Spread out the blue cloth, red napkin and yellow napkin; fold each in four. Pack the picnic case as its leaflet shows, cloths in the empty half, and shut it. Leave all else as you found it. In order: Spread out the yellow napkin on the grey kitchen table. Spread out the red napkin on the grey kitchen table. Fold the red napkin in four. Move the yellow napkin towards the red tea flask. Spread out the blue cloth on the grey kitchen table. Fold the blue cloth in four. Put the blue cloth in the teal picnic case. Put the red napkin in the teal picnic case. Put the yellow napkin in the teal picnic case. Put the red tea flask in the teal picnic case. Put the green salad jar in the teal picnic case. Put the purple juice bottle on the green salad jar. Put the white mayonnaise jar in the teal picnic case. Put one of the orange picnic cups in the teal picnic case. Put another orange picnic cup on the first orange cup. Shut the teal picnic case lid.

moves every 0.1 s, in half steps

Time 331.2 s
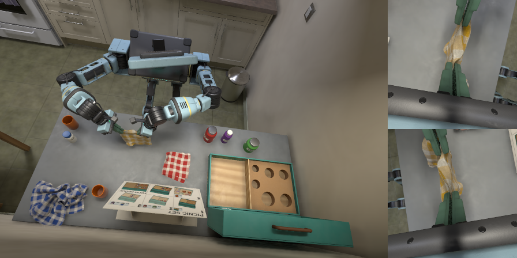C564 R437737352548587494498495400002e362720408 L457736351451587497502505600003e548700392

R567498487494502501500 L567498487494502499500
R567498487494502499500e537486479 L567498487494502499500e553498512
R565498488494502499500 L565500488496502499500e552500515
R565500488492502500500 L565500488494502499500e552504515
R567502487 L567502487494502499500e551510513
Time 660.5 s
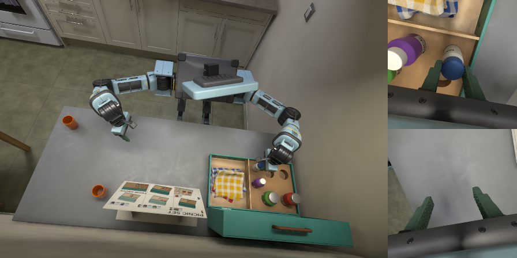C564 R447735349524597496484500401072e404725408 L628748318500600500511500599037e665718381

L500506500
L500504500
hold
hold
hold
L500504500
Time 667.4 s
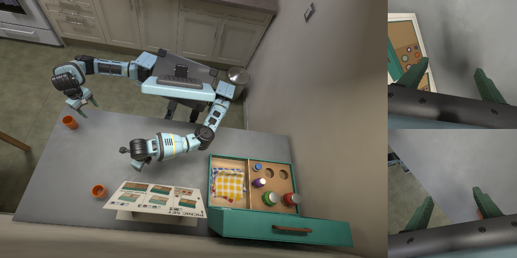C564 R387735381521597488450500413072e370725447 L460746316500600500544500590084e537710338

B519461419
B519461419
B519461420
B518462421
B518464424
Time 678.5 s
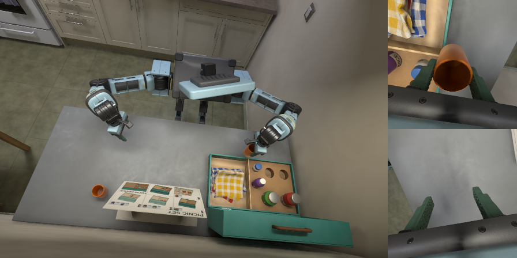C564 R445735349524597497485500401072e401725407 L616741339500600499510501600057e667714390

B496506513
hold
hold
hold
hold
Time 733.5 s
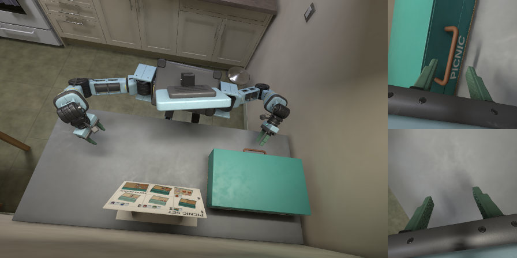C564 R409735342523597493472500404072e374725406 L628744351461564433505573568059e649751451

L518470533500500500515
L518470531
L518472529502500500508
L514478522
L509486515
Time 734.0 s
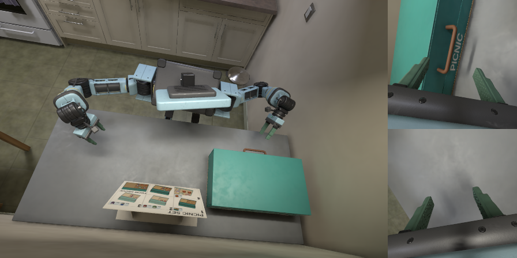C564 R409735342523597493472500404072e374725406 L633736359461564434505573568080e648750454

L503492507
hold
hold
hold
hold
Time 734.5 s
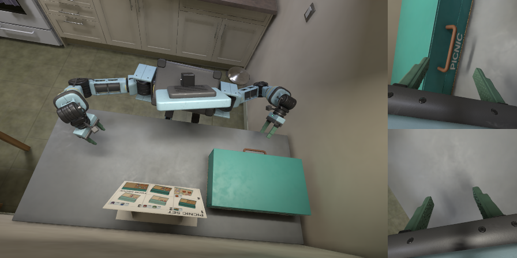C564 R409735342523597493472500404072e374725406 L633735360461564434505573568080e648750454

hold
hold
hold
hold
hold
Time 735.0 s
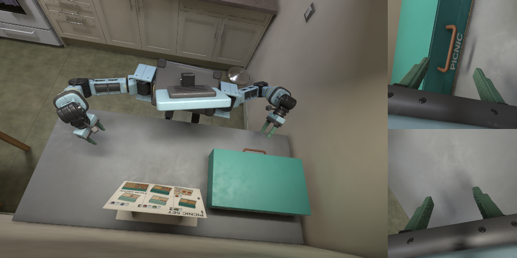C564 R409735342523597493472500404072e374725406 L633735360461564434505573568080e648750454

done
